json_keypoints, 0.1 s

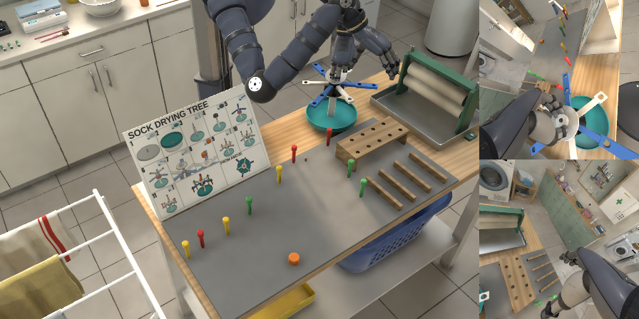R 546 -241 1233, 0 1 -100, 100 1 0, 96, tips 15 -12 123, 21 106 124, 4 106 125, -13 107 122, -28 104 102. L 407 -67 1073, -6 25 -97, -19 95 26, 20, tips 14 -29 124, 23 -63 125, 6 -64 125, -10 -43 56, -22 -42 51. Base. Camera 685 -1386 1984, -32 63 -71, 91 41 -5
{"right": {"points": [546.1, -241.2, 1353.5, 488.0, -240.9, 1233.5, 604.0, -240.3, 1233.4], "thumb": [15.0, -12.1, 123.1], "index": [21.1, 105.7, 124.2], "middle": [4.0, 106.3, 125.3], "ring": [-12.5, 106.7, 121.6], "little": [-28.2, 104.4, 102.2]}, "left": {"points": [413.7, -96.9, 1189.4, 402.8, -48.2, 1078.4, 410.4, -85.7, 1068.3], "thumb": [14.1, -29.0, 124.0], "index": [23.0, -63.4, 125.2], "middle": [5.8, -63.6, 125.0], "ring": [-10.0, -43.3, 55.7], "little": [-21.6, -41.6, 51.1]}, "base": [0.0, 0.0, 0.000]}

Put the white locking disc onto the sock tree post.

{"right": {"points": [546.1, -241.0, 1353.5, 488.0, -240.8, 1233.6, 604.0, -240.1, 1233.5], "thumb": [14.9, -12.0, 123.1], "index": [21.1, 105.6, 124.3], "ring": [-12.6, 106.7, 121.6]}, "left": {"points": [412.8, -95.7, 1187.8, 403.3, -53.9, 1075.0, 408.1, -77.7, 1068.6], "thumb": [15.6, -45.9, 119.0], "index": [21.6, -53.7, 122.2], "middle": [5.7, -55.9, 122.2], "ring": [-10.4, -42.9, 55.6], "little": [-21.2, -41.6, 51.2]}}
